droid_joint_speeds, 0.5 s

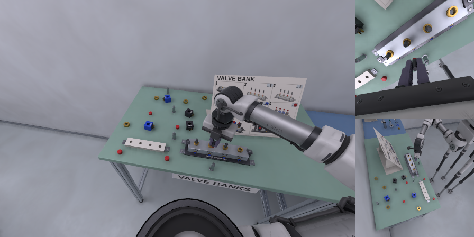R joints 76 100 -87 129 -80 85 -107, 605 -67 123, 0 1 -100, -33 -94 -1, 11. Torso joints 670. Base. Camera 249 15 613, 68 13 -72, 19 -98 0

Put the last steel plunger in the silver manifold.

[0.23, -0.11, -0.14, -0.42, -0.14, 0.00, -0.65, 0.93, 0.000, 0.000, 0.000, 0.000]
